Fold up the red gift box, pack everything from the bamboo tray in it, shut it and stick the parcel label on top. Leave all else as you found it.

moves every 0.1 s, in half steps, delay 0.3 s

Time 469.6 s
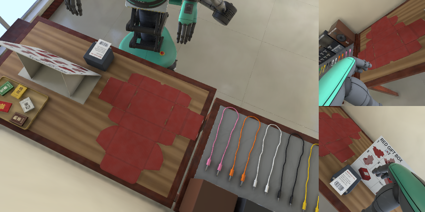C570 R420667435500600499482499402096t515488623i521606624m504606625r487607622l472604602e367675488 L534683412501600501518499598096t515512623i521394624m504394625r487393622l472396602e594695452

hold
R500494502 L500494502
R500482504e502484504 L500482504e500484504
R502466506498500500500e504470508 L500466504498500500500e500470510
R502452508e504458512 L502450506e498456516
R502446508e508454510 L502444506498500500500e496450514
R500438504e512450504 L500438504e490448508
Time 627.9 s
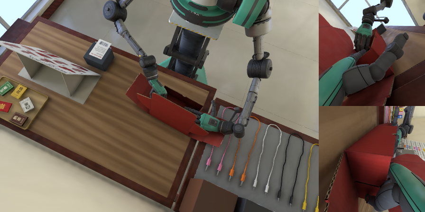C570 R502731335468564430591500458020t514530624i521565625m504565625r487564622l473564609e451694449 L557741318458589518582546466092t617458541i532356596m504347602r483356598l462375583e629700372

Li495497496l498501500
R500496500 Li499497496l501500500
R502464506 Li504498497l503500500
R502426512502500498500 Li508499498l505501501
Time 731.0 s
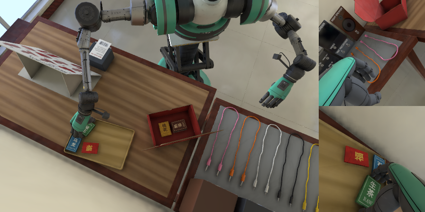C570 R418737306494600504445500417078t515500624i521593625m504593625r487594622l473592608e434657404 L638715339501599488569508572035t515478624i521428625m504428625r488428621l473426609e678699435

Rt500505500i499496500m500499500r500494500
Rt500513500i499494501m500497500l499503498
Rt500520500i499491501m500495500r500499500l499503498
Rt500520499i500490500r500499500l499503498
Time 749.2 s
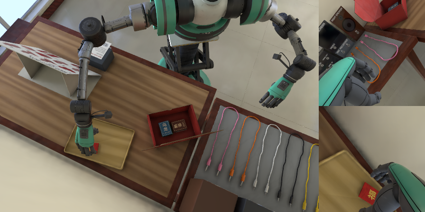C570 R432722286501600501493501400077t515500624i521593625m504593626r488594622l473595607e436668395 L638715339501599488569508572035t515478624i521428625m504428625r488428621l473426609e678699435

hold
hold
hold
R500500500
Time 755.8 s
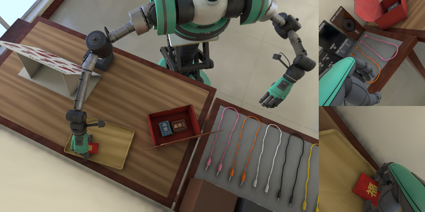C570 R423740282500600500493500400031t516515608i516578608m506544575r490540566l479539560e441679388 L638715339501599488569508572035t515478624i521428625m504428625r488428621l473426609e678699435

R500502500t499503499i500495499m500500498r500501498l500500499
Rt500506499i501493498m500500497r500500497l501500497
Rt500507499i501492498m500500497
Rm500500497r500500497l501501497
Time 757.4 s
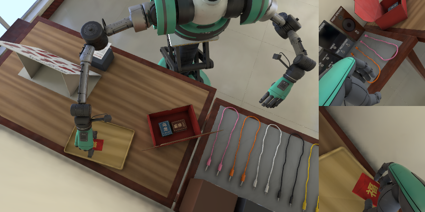C570 R434725285500600499493499400029t516517607i516577608m507544564r490541557l478541552e437671393 L638715339501599488569508572035t515478624i521428625m504428625r488428621l473426609e678699435

R615468535500502500500
R615470535r499501499
R615472533
R615478531500496498500
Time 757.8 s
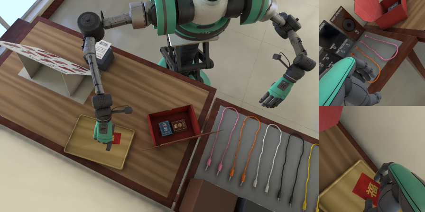C570 R456718292500600499491499400029t516517607i516578608m507545563r490542556l478542551e435664398 L638715339501599488569508572035t515478624i521428625m504428625r488428621l473426609e678699435

R617486529502490498500
R619492527502484498500e515542464
R621496525502482500500e521548455
R621498523500480500500
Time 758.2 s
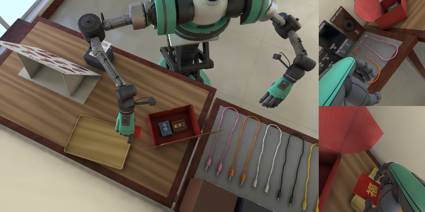C570 R479713298500600499492499400029t516517607i516578608m507545563r490543556l478542551e435665396 L638715339501599488569508572035t515478624i521428625m504428625r488428621l473426609e678699435

R621500523500478500500
R621502525500478500500
R621502525500478498500
R621502523500478498500
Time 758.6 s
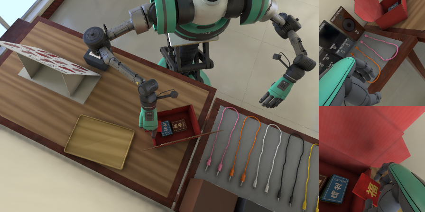C570 R503712303500600500505500400029t516517607i516578608m507545563r489543556l478542551e439674388 L638715339501599488569508572035t515478624i521428625m504428625r488428621l473426609e678699435

R613502521500478500500
R574502516500486500500
R530500507
hold
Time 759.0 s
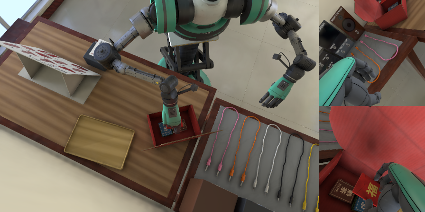C570 R527713308500600500520500402029t516517607i516578608m507545563r489543556l478542551e449685377 L638715339501599488569508572035t515478624i521428625m504428625r488428621l473426609e678699435

hold
hold
hold
R502538500
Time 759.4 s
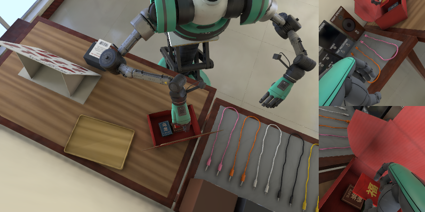C570 R534713309500600500524500403029t516517607i516578608m507545563r489543556l478542551e455689372 L638715339501599488569508572035t515478624i521428625m504428625r488428621l473426609e678699435

R504572502
R504588504e496518516
R504574502
R502560502
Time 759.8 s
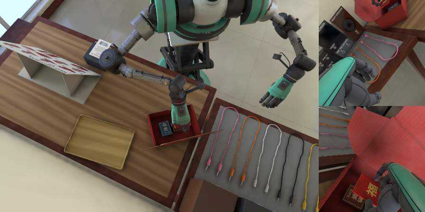C570 R534715309500600499524499403029t516517607i516578608m507545563r489543556l478542551e454690372 L638715339501599488569508572035t515478624i521428625m504428625r488428621l473426609e678699435

R502548502
R500526502500500500500
hold
hold
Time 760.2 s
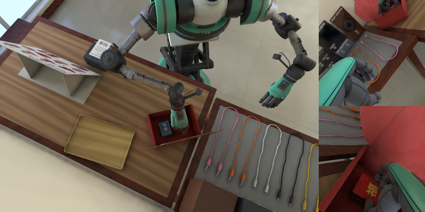C570 R534732309500600500524500403029t516517607i516578608m507545563r489543556l478542551e454693375 L638715339501599488569508572035t515478624i521428625m504428625r488428621l473426609e678699435

hold
Rt500503499i501496499
R500500500t501500500i500499500
Rt500499500i500501502
Rt499498500i499502503
Rt498493507i499507509m500499504r500499502l500499501
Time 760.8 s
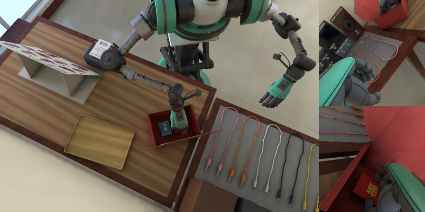C570 R535734310500600500524500403029t516517607i516578608m507545563r489543556l478542551e454694376 L638715339501599488569508572035t515478624i521428625m504428625r488428621l473426609e678699435

Rt499492509m500498507r500498506l501498505
Ri500504505m500498508r500499504l501499504
Rt500498503m500500506r501498504l501499506
Rt500500501m499500504r500499505
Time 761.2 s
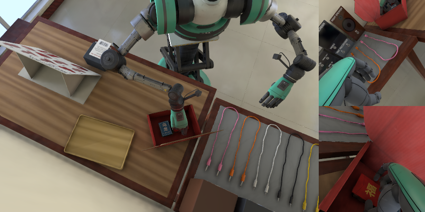C570 R534734310500600500524500403031t516516608i515579611m507545563r489543556l478542551e454694376 L638715339501599488569508572035t515478624i521428625m504428625r488428621l473426609e678699435

Rl500499504
Rm500500502l500500502
R500500500r500500502
R500480500
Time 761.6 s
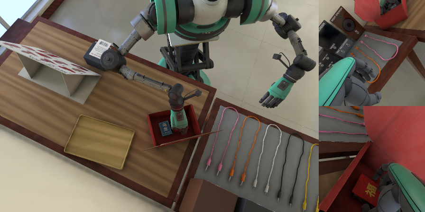C570 R535734310500600500524500403040t515509616i515585617m507543572r490540562l479540557e454694376 L638715339501599488569508572035t515478624i521428625m504428625r488428621l473426609e678699435

R500444500
R494416498
R486414496500502500500
R470428495500504500500
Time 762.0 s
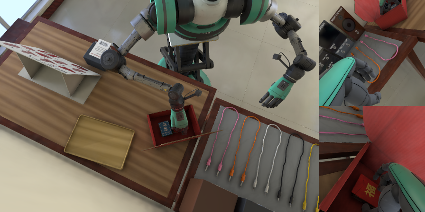C570 R535732310500600500524500403040t515509617i515585617m506543574r490540566l478539559e454694376 L638715339501599488569508572035t515478624i521428625m504428625r488428621l473426609e678699435

R448446489500508500500
R424464486500510500500
R404478482502514500500
R391488481500516500500
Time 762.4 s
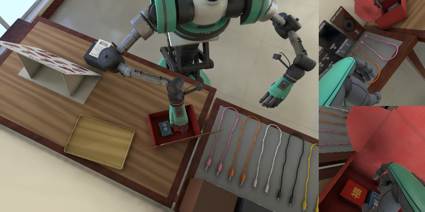C570 R531716309500600499522499402040t515509617i515585617m506543574r490540566l478539559e453690374 L638715339501599488569508572035t515478624i521428625m504428625r488428621l473426609e678699435

R385494479500516500500
R383496479500516502500
R383496479500516502500
R392498483500518502500
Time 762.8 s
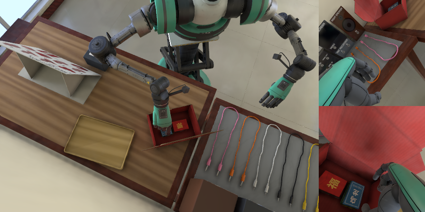C570 R514712306501600500514500401040t515509617i515585617m506543574r490540566l478539559e444681382 L638715339501599488569508572035t515478624i521428625m504428625r488428621l473426609e678699435

R402500485498522504500
R418506490498526506500
R434510496496530510500
R448516501496532514500
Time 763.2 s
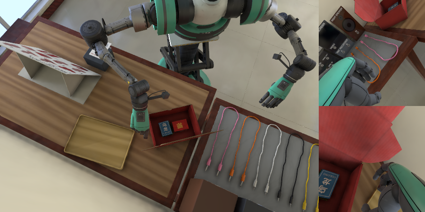C570 R489712301500600500501500400040t515509617i515585617m506543574r490540566l478539559e437670393 L638715339501599488569508572035t515478624i521428625m504428625r488428621l473426609e678699435

R460518503496534516500
R466522501496536516500
R468522501494538518500
R466524501494538518500
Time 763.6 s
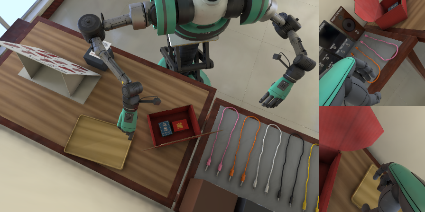C570 R476714300492600498480497402040t515509617i515585617m506543574r490540566l478539559e435665396 L638715339501599488569508572035t515478624i521428625m504428625r488428621l473426609e678699435

R466524499494538518500e513530474
R466524497496538518500e515534472
R464522495496536518500e517538472
R464524495496536516500
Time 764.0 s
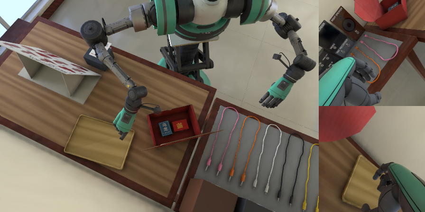C570 R470718300483598498459491409040t515509617i515585617m506543574r490540566l478539559e437671393 L638715339501599488569508572035t515478624i521428625m504428625r488428621l473426609e678699435

R462526495494538518500
R460524493494538518500
R460526491494538518500
R468520493496530514500
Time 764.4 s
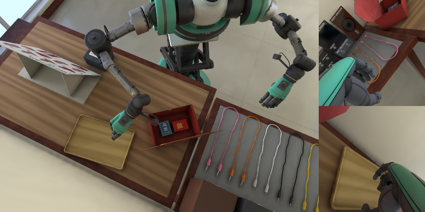C570 R462723300472596502439483423040t515509617i515585617m506543574r490540566l478539559e440678388 L638715339501599488569508572035t515478624i521428625m504428625r488428621l473426609e678699435

R484512496
R494502500
hold
hold
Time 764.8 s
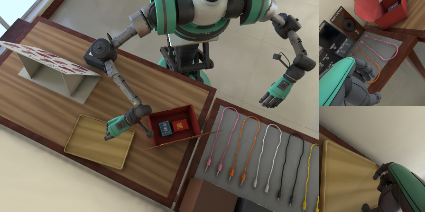C570 R454727298462592507424473441040t515509617i515585617m506543574r490540566l478539559e445685382 L638715339501599488569508572035t515478624i521428625m504428625r488428621l473426609e678699435

Ri500501500
Rt515507502i500510501m499500506r500500501
Rt542526499i503528499m498511531r500500516l501499506
Rt555548486i506542492m497554550r497526548l497507530
Rt542565469i508542483m498597529r493577547l487541544
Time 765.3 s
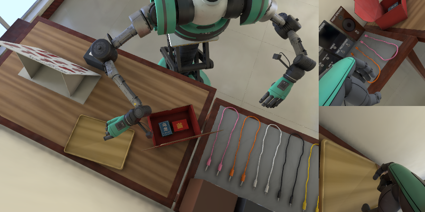C570 R453728298461592507423472442040t515509617i515585617m506543574r490540566l478539559e445685382 L638715339501599488569508572035t515478624i521428625m504428625r488428621l473426609e678699435

Rt509568460i509526485m500597495r493598517l480578522
Rt485552467r496576488l484574497
Rt479529483i504508493l494541485
Rt491509494i501506494m500506494r500510491l500513489
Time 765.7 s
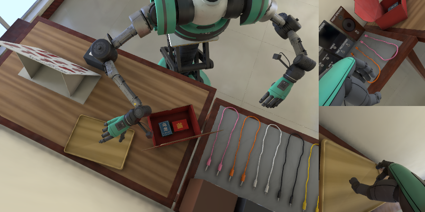C570 R453728298461592507424473442043t572552606i520627611m503593627r487564615l476547590e445685382 L638715339501599488569508572035t515478624i521428625m504428625r488428621l473426609e678699435

Rt495502500i498493507m500491508r500506493l500505495
Ri497490511m500484514
Ri497488511m499484513l500502498
Ri498487509m499483511
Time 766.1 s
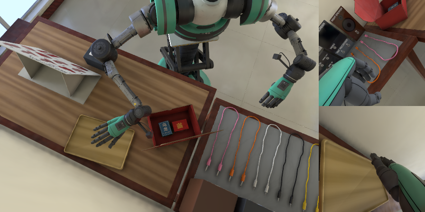C570 R453728298461592507424472442029t558603574i527643598m504652603r483640603l460619589e445685382 L638715339501599488569508572035t515478624i521428625m504428625r488428621l473426609e678699435

Ri498489508m500482510
Ri499490507m500484508
Ri499491505m500488504
Ri499491505m500493501
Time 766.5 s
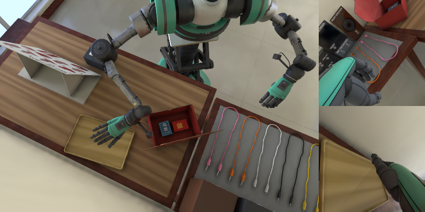C570 R453728298461592507424472442012t557603574i523628612m504634618r483644597l460623585e445685382 L638715339501599488569508572035t515478624i521428625m504428625r488428621l473426609e678699435

Rm500494500
Rm500494500
Rm500494500
Rm500494500
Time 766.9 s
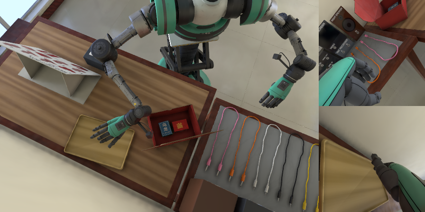C570 R453728298461592507424473442000t557603574i522615620m504616626r483644597l460623585e445685382 L638715339501599488569508572035t515478624i521428625m504428625r488428621l473426609e678699435

hold
hold
R498534498
R496568496
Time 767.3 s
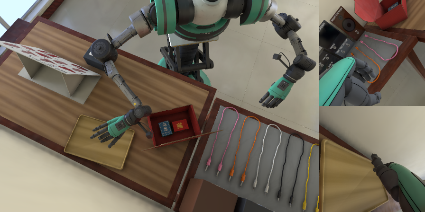C570 R453728298461592507424473442000t557603574i521612622m504608626r483644597l460623585e445685382 L638715339501599488569508572035t515478624i521428625m504428625r488428621l473426609e678699435

R496580498
R492560500
R472534511498502500500
R447514521498504502500
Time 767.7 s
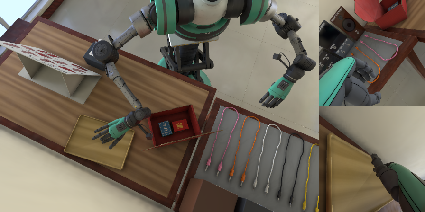C570 R453734298462592507423473442000t557603574i521612622m504607626r483644597l460623585e446688382 L638715339501599488569508572035t515478624i521428625m504428625r488428621l473426609e678699435

R431504528500506502500m501498500
R429504528500506500500m501496500
R429504528500506500500i501499501m501494501
R431504528500506500500m500493501
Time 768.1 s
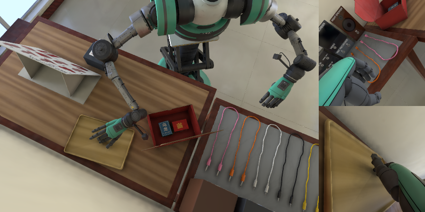C570 R446742300460592507423471443000t557603574i521612622m504608625r483644597l460623585e445688384 L638715339501599488569508572035t515478624i521428625m504428625r488428621l473426609e678699435

R431506530500506500500m500493502
R429506530502506500500m499494502
R429508530502506500500i499503498m499496503
R429508528502506500500i499506497m498498503
